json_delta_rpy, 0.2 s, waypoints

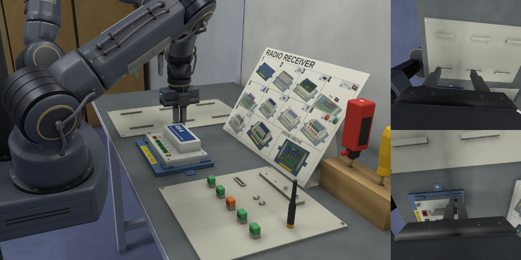R 429 118 42, 0 0 -100, 100 0 0, 8. L 393 327 166, 0 0 -100, 100 -1 0, 72. Base. Camera 82 -869 443, 35 86 -37, 93 -37 0

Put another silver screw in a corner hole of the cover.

{"right": {"position": {"x": -0.4, "y": 0.3, "z": 0.3}, "grip": 0.21}, "left": {"position": {"x": 0.0, "y": -0.1, "z": 0.0}, "rotation": {"roll": 0.1, "pitch": 0.0, "yaw": 0.0}}, "base": {"forward": 0.2, "left": 0.1, "turn_left": 0.0}}
